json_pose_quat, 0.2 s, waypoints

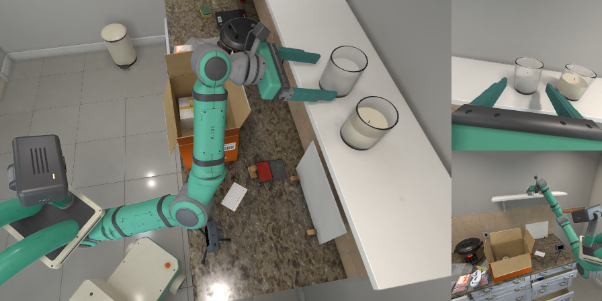R 667 -456 760, 64 -71 -30, -74 -67 0, 107. Camera 172 -506 1240, 38 25 -89, 54 -84 0
{"arm": {"position": [0.667, -0.456, 0.760], "rotation": [0.239, 0.737, -0.327, 0.541], "gripper": 0.107}}

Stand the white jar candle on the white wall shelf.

{"arm": {"position": [0.635, -0.421, 0.761], "rotation": [0.237, 0.740, -0.329, 0.537]}}
